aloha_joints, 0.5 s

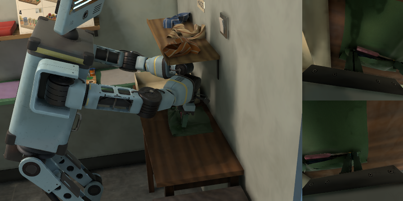R joints 93 0 -79 50 -104 93 49, 546 -7 33, -20 -1 -98, 1 -100 1, 7. L joints 83 19 -61 68 -115 103 42, 550 155 40, -20 0 -98, 0 -100 0, 2. Torso joints 433. Base. Camera 254 -1623 994, 8 89 -45, 99 -13 -8
[1.452, 0.334, -1.066, 1.195, -2.015, 1.799, 0.733, 0.02, 1.627, -0.007, -1.386, 0.876, -1.815, 1.617, 0.853, 0.07, 0.433, 0.000, 0.000, 0.000]

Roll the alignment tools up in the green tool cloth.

[1.455, 0.325, -1.071, 1.165, -2.021, 1.784, 0.714, 0.00, 1.628, -0.030, -1.387, 0.817, -1.812, 1.610, 0.818, 0.07, 0.433, 0.000, 0.000, 0.001]
